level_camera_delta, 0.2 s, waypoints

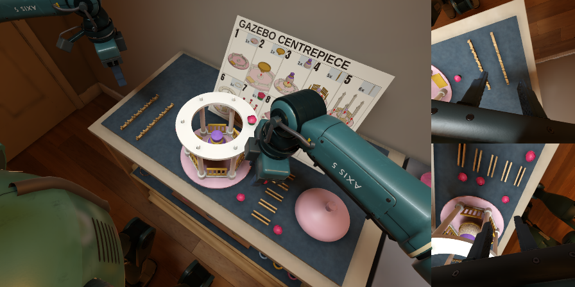R 88 474 221, -14 99 2, -5 1 -100, 37. L -270 466 516, 0 100 0, -43 0 91, 51. Base. Camera 647, 0 85 53, 100 0 0

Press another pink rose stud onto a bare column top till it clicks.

R495552489500520504500 L499500500500501499500 B500500500
